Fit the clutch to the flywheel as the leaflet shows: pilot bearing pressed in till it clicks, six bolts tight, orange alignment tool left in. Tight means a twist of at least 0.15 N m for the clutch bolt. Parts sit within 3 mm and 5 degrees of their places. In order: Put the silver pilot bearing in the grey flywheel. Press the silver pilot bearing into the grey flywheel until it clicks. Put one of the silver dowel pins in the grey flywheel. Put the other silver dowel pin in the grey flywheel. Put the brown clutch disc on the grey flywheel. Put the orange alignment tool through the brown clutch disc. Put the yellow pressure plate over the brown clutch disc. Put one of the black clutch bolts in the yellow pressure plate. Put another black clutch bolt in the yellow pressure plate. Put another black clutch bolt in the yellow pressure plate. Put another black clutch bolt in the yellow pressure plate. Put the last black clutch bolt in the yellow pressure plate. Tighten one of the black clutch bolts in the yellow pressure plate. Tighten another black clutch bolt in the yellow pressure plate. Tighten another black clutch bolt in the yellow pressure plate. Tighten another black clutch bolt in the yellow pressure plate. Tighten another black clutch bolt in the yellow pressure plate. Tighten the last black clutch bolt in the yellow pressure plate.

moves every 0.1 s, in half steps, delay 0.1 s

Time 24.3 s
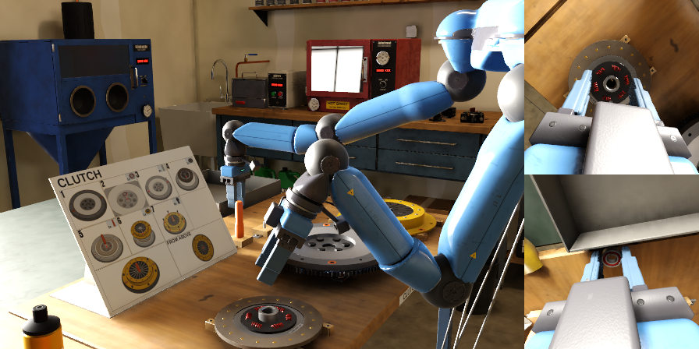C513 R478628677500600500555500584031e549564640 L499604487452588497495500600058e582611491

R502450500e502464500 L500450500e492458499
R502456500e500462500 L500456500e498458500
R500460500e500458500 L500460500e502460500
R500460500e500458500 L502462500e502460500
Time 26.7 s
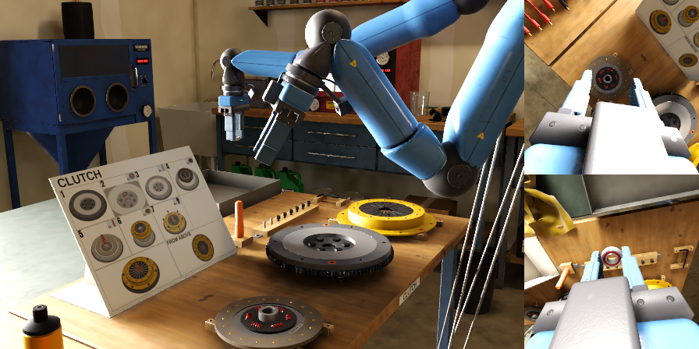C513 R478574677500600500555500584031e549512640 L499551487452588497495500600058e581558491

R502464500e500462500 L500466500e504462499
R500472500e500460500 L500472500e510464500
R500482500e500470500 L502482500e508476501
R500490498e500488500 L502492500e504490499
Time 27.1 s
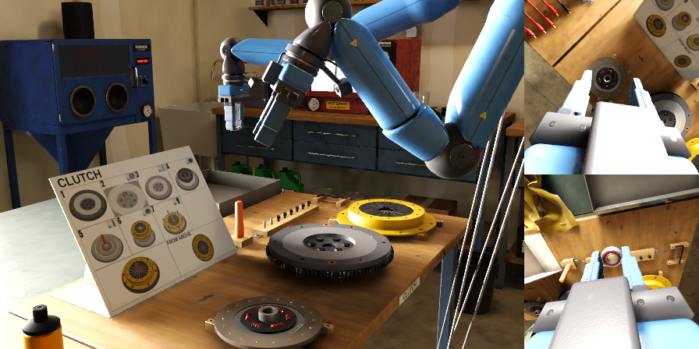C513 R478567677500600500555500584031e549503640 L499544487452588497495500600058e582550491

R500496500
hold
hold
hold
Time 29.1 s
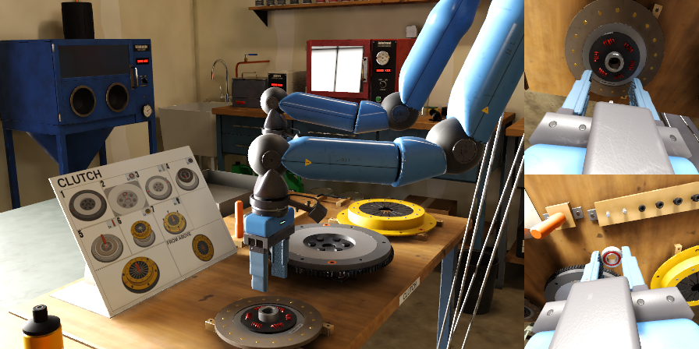C513 R509601619500600500555500584031e588548606 L502612487500600500554500584058e582548491

R556522404 L502520500
R556518404
R556516402
R556516402
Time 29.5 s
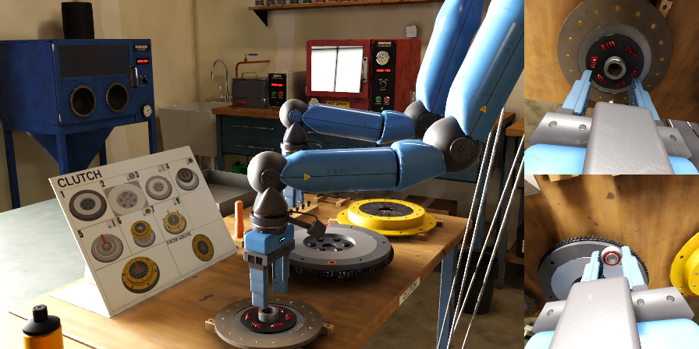C513 R520606601500600500555500584031e601552600 L502618487500600500554500584058e582548491

R556516402
R554516405
R550520414
R542524427
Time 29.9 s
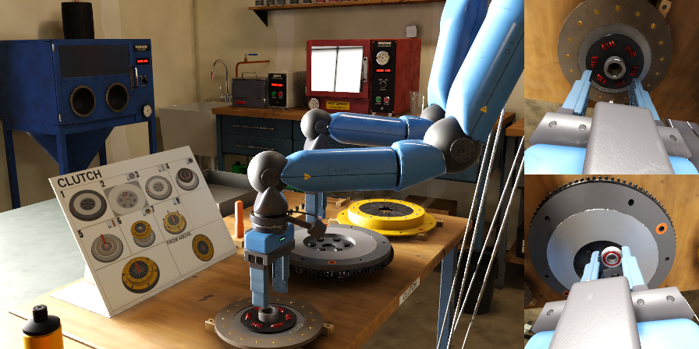C513 R533610576500600501555500584031e610554597 L503617487500600500554500584058e582548491

R524530456
R508532485
R500520498
hold
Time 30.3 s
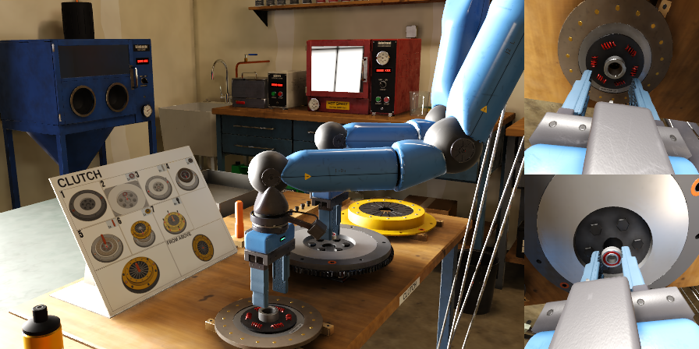C513 R539617566500600500555500584031e612554597 L503617487500600500554500584058e582548491

hold
hold
hold
hold
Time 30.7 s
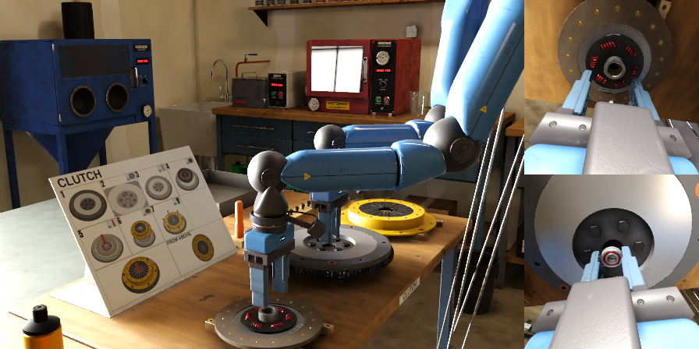C513 R538618566500600500555500584031e612554597 L502617488500600500554500584058e582548491

R501508504
R501514506
R501516504
R500514502
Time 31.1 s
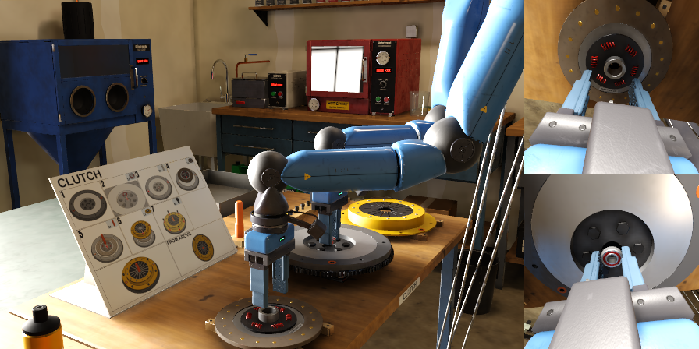C513 R538619566500600500554500584031e612554597 L503617487500600500554500584058e582548491

R500512500
R500510500 L500500500
R500506500
hold
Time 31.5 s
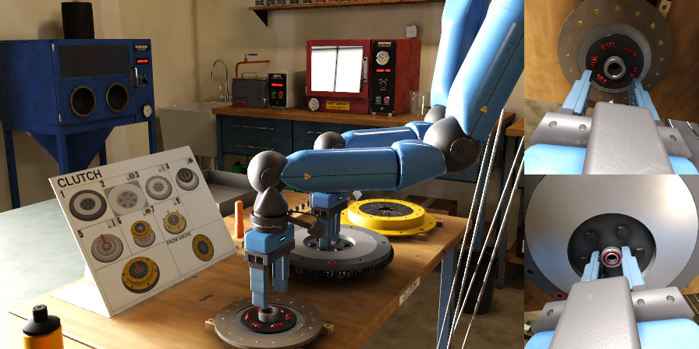C513 R538622567500600500555500584031e612554597 L503617488500600500554500584058e582548491

hold
R502502500500498500510
R502502500500498500505
R502502500500500500500
hold
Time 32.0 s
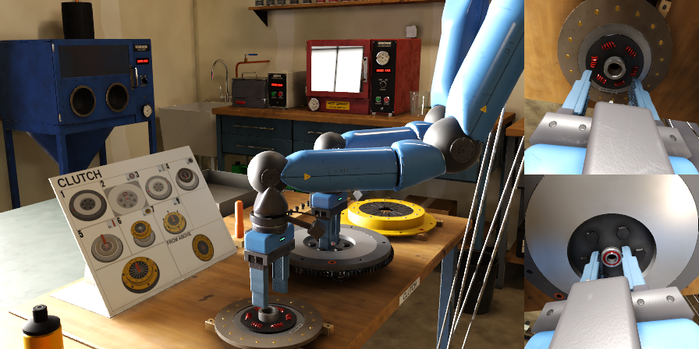C513 R538622567500600500554500584039e612554597 L502617488500600500554500584058e582548491

R500498500
R500486500
R500482500500500500471
hold
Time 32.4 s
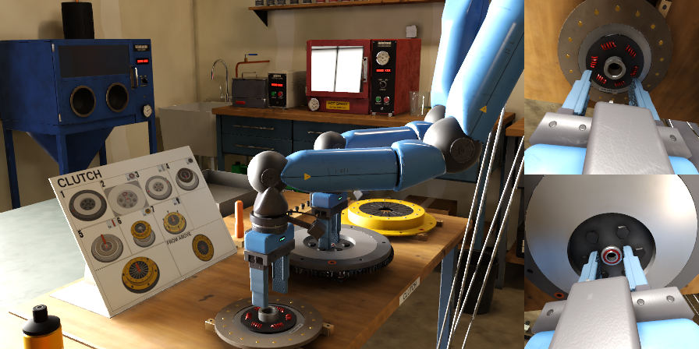C513 R538621567500600500554500584036e612554597 L502617488500600500554500584058e582548491

hold
R500498500
R500502500
R500508500
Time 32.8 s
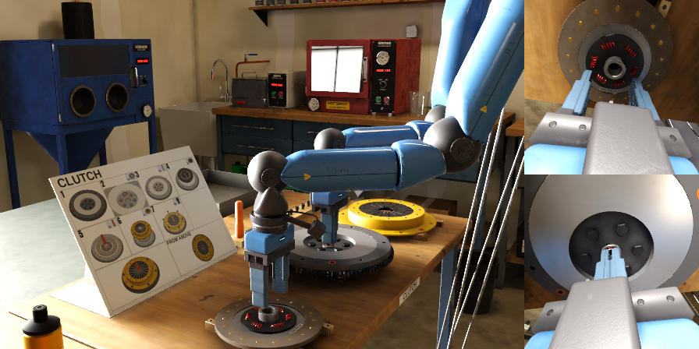C513 R538620567500600500554500584003e612554597 L502617488500600500554500584058e582548491

R500514500
R500516500
R500518500
R500526500
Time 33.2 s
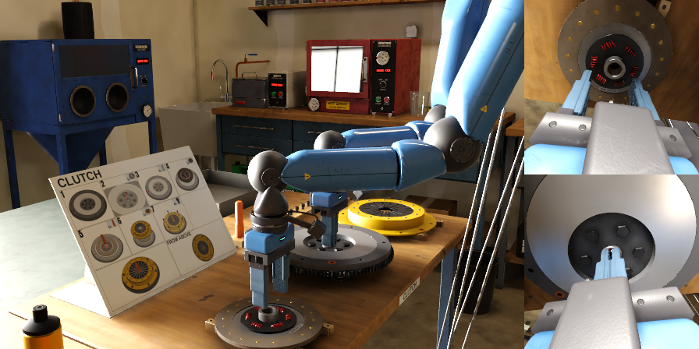C513 R538621567500600500554500584003e612554597 L503617488500600500554500584058e582548491

R500528500
hold
hold
R500510500
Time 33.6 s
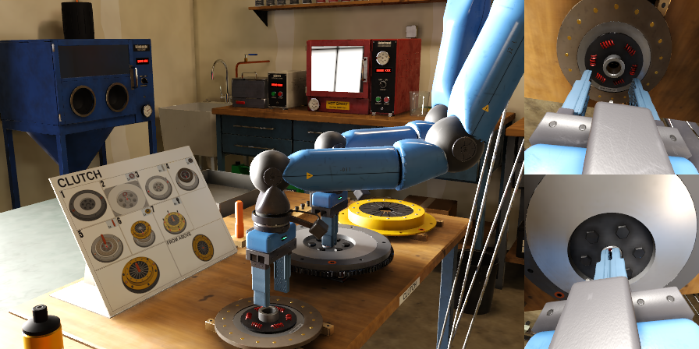C513 R538621567500600500554500584003e611554596 L503617488500600500554500584058e582548491

R500490500
R500464500
R498438502500500500518
R492432515
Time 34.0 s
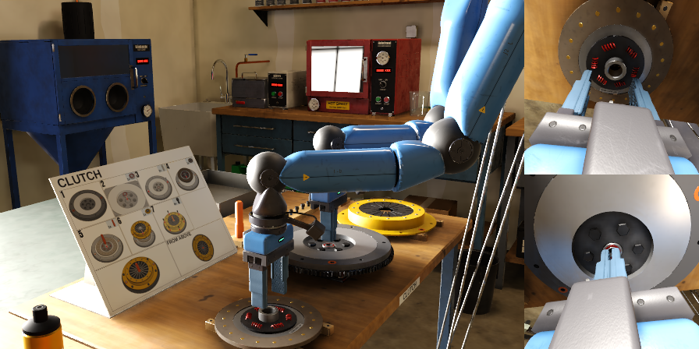C513 R538616567500600500554500584003e612554597 L502618487500600500554500584058e582548491

R481442533
R462470558
R447498579500500500500
R439510588
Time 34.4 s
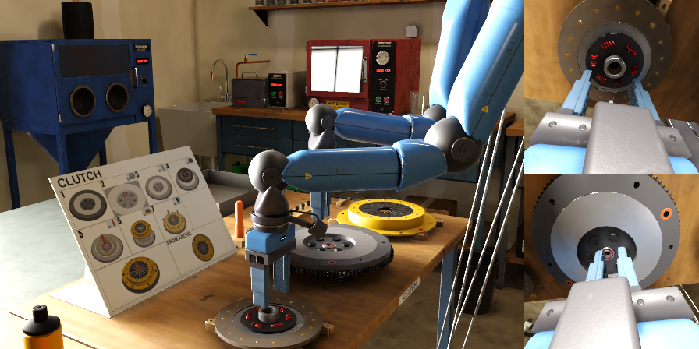C513 R532607576500600500554500584021e610554597 L503617487500600500554500584058e582548491

R437512589
R439512588
R441512590
R441512590
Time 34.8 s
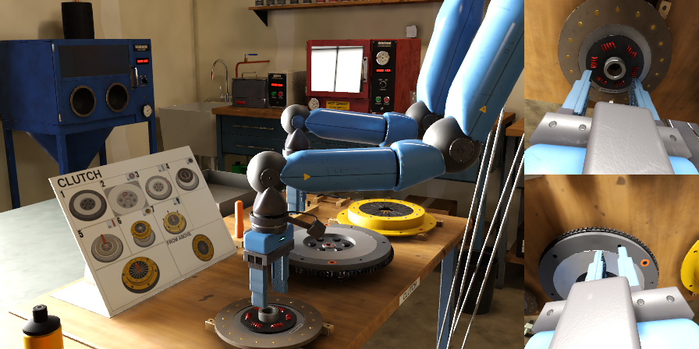C513 R519609596500600499554500584021e601552599 L502617488500600500554500584058e582548491

R441512588
R439512590
R439514588
R448526573
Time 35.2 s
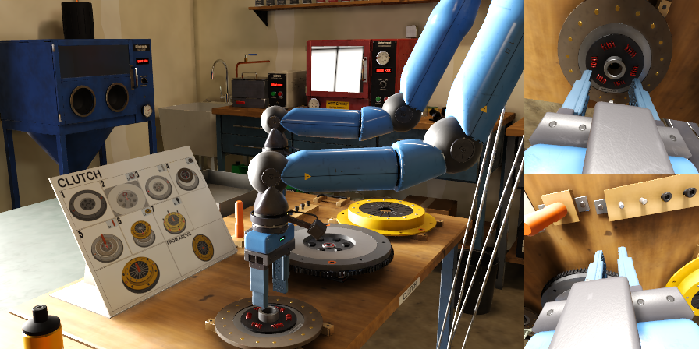C513 R506612616500600499554500584021e587548605 L502617488500600500554500584058e582548491

R462538554
R480542531
R495538509
R502522500
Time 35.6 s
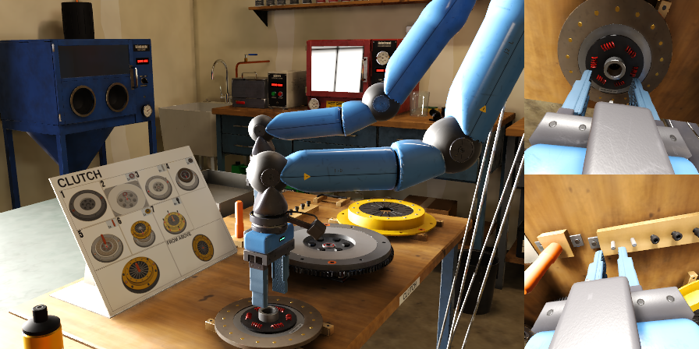C513 R500620627500600500554500584021e576542611 L502617488500600500554500584058e582548491

R500506498
hold
hold
R502510502
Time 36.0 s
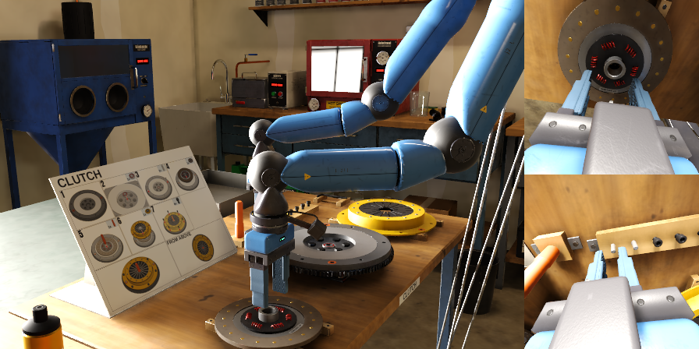C513 R500622626500600500554500584021e575541611 L503617487500600500554500584058e582548491

R503522504
R501526504
R500522500
R502512500
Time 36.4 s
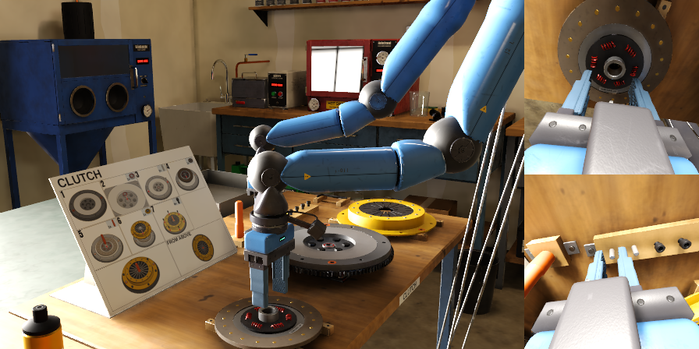C513 R500626627500600500554500584021e574540611 L502617488500600500554500584058e582548491

hold
R500500500
R500500500500500500478
hold
hold
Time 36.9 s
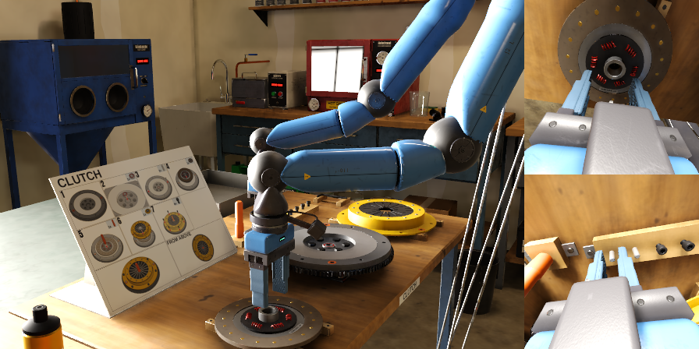C513 R500628627500600500554500584021e573540611 L502617488500600500554500584058e582548491

hold
hold
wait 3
R500484500
R501468496
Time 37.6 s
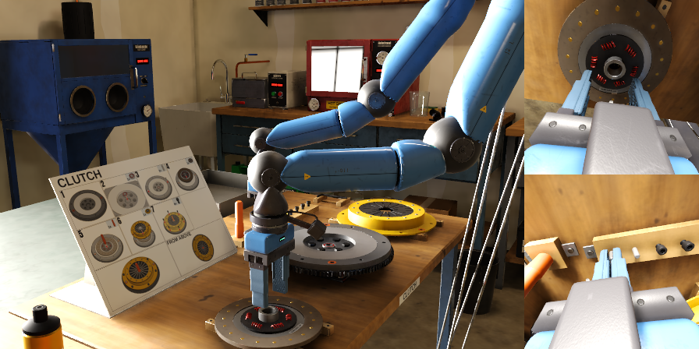C513 R500628627500600500554500584006e573540611 L502617488500600500554500584058e582548491

R509452478
R520440459
R529434437
R535436422
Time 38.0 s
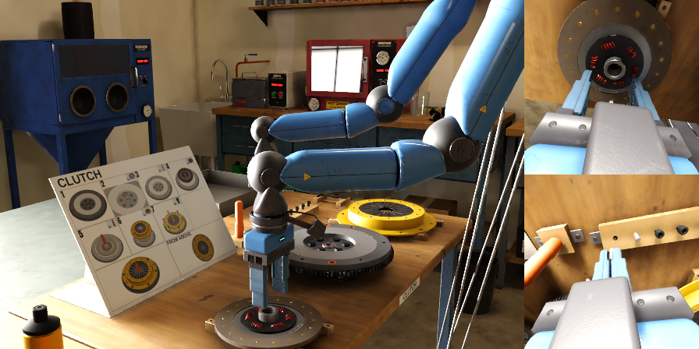C513 R502618622500600500554500584006e580544608 L502617488500600500554500584058e582548491

R539448411
R542464403
R543482398
R543496396
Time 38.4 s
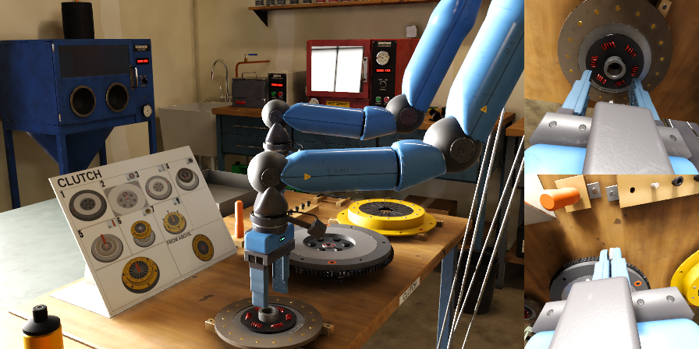C513 R509606603499600500554500584006e590549601 L503617487500600500554500584058e582548491

R545502396
R545502394
R545502394
R545502396
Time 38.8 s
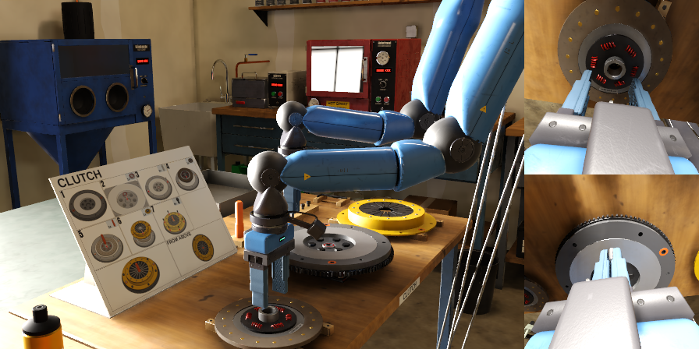C513 R518606580500600501554500584006e597551596 L502617488500600500554500584058e582548491

R545504396
R545502396
R545502396
R543502398
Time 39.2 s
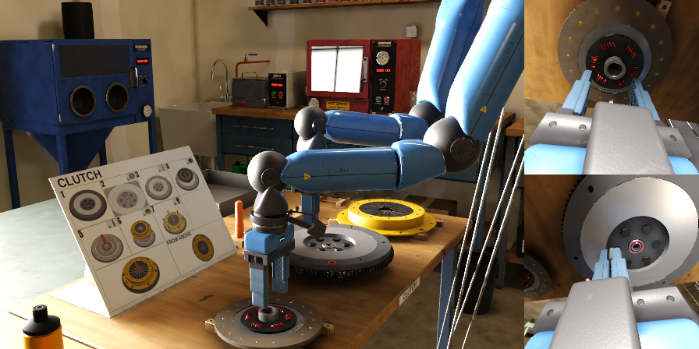C513 R526606560500600501554500584006e600552591 L502617488500600500554500584058e582548491

R539506407
R532514420
R519524453
R506528483
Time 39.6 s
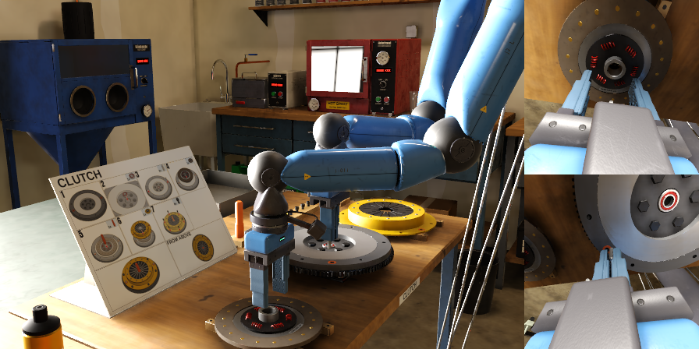C513 R536608537500600501554500584006e600551584 L502617487500600500554500584058e582548491

R500518500
R500506502
hold
hold
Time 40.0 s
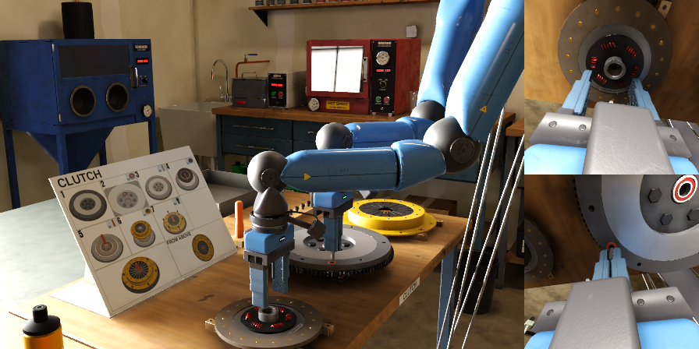C513 R536612535500600500554500584006e600550584 L502617488500600500554500584058e582548491

R500506500
R498514500
R498518500
R500518500
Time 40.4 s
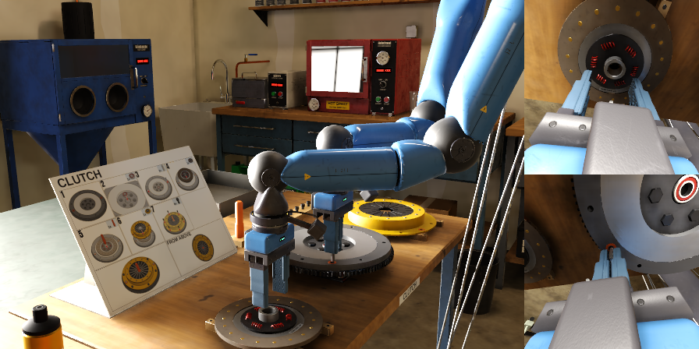C513 R536614535500600500554500584006e600550584 L503617487500600500554500584058e582548491

R502520500
R502520500
R502512500
R500504500
